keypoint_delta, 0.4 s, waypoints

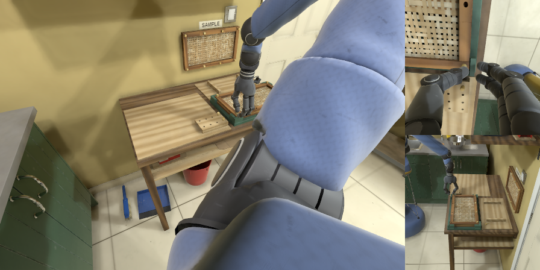R 181 499 727, -1 100 2, 45 2 -89, 16, tips 0 -20 176, 15 19 178, -15 19 178. Base. Head -63 42. Camera 583, 0 67 74, 100 0 0

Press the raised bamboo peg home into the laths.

R469476510500501501504500493t500498500i500500500m500499500 B500500500
